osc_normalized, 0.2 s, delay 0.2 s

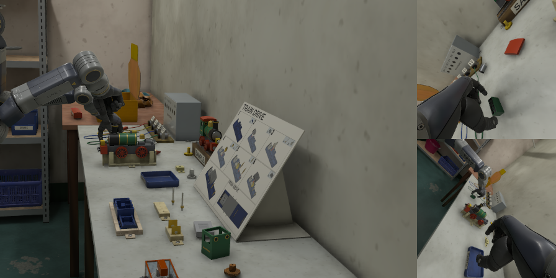R 469 -217 203, 30 14 -94, 21 96 20, 32, tips 14 14 124, 15 79 125, 6 43 74, -10 40 66, -21 39 60. L 512 256 43, -4 31 -95, -94 -34 -7, 36, tips 15 -12 124, 15 -82 125, 7 -44 74, -10 -40 66, -21 -39 60. Base. Camera 323 -1799 517, 27 94 -22, 96 -27 5

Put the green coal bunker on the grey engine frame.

[0.000, 0.000, 0.000, 0.000, 0.000, 0.000, 0.33, 0.000, 0.000, 0.000, 0.000, 0.000, 0.000, 0.000, 0.000, 0.000, 0.000, 0.000, 0.000, 0.000, 0.000, 0.000, -0.002, 0.002, -0.028, 0.000, 0.000, 0.000, 0.23, 0.000, 0.000, 0.000, 0.000, 0.000, 0.000, 0.000, 0.000, 0.000, 0.000, 0.000, 0.000, 0.000, 0.000, 0.000, 0.000, 0.000, 0.000]
